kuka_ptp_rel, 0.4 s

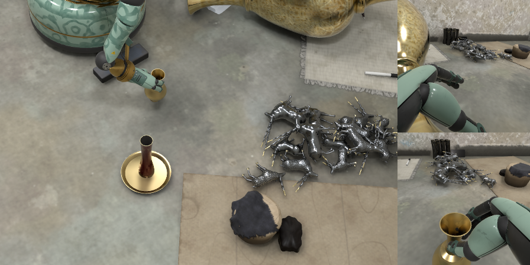R joints 100 31 -36 103 -62 76 75, 335 -335 145, 22 62 -75, 89 -44 -10, 15, tips 14 23 104, 18 53 106, 3 49 105. L joints 95 -2 -9 116 -48 83 52, 333 58 150, -6 -78 -62, -99 11 -5, 81, tips 13 10 103, 18 -89 104, 3 -89 105. Torso joints 12. Camera 624 -1493 1631, -7 56 -83, 97 22 7

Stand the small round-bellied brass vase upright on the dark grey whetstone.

R: PTP_REL {A1 -9.79, A2 14.23, A3 6.42, A4 -14.30, A5 -8.48, A6 12.51, A7 5.98}
R: GRIP(0.4)
L: PTP_REL {A1 -0.05, A2 0.03, A3 -0.01, A4 -0.07, A5 -0.04, A6 0.00, A7 0.05}
